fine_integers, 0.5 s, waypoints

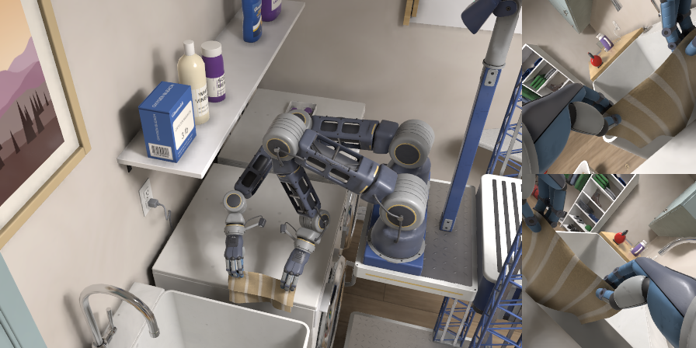R 641 237 106, -21 30 -93, -12 94 33, 0, tips 14 35 103, 18 48 105, 4 47 104, -11 44 102. L 495 239 103, 17 28 -94, -5 -96 -29, 0, tips 13 -36 102, 17 -48 105, 3 -49 105, -11 -44 103. Camera 259 1223 1377, 23 -73 -64, -96 -29 -1
64121,23683,10568,2212,-29095,-4762,20,1436,3464,10297,1772,4755,10543,363,4733,10429,-1115,4381,10250,49547,23945,10277,-28386,1020,-2354,23,1336,-3567,10232,1738,-4841,10470,336,-4860,10515,-1098,-4410,10263

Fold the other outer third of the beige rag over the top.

64254,20009,5801,2367,-28860,-6342,0,1524,5049,9592,1688,3578,10053,377,4341,10241,-1090,4257,10196,49456,20287,5528,-27330,1106,-2237,0,1464,-4756,9693,1690,-3840,10069,396,-4478,10240,-1097,-4481,10257
